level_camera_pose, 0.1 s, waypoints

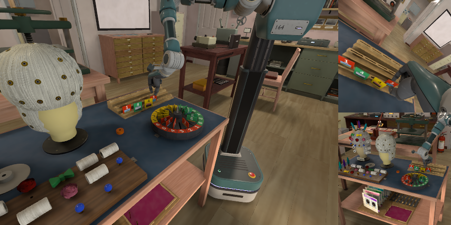R -69 327 777, -8 99 8, -63 -11 77, 6, tips 15 32 124, 16 62 125, 7 44 73, -10 40 66, -22 40 59. Base. Camera 414, 2 50 87, 100 -4 0
R483582444492599508437489577006t500500500i500500500m500500500r500500500l500500500 B500500500

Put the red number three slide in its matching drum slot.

R481584450493599508437489577007t501499500i500499500m500500501l501499501
